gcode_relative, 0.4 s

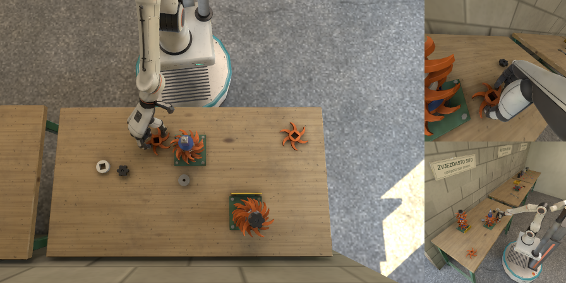R 555 -122 34, 26 19 -95, 60 -80 0, 42, tips 21 23 177, 21 110 178, 9 62 105, -14 57 94, -30 55 85. Base. Camera 800 103 1214, -17 2 -98, 11 99 0

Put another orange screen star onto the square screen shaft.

G91 G1 X0.0 Y0.2 Z-8.2 A0.0 B0.0 C0.0 S38.6
M100 (thumb) 0.0 -0.4 -0.2
M100 (index) 0.8 0.2 -0.2
M100 (middle) 0.0 0.0 -0.1
M100 (ring) 0.0 0.3 0.1
M100 (little) 0.9 0.0 -0.2
